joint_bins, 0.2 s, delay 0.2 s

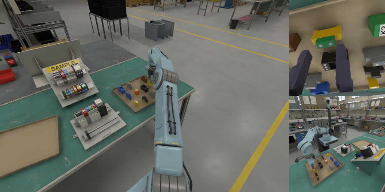R joints 46 68 24 35 -52 96 -151, 611 -451 76, 0 0 -100, -100 1 0, 39. Torso joints 517. Base. Camera 5 131 653, 58 -48 -66, -63 -77 0

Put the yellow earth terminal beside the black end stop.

128 128 128 128 128 128 128 138 128 128 128 128
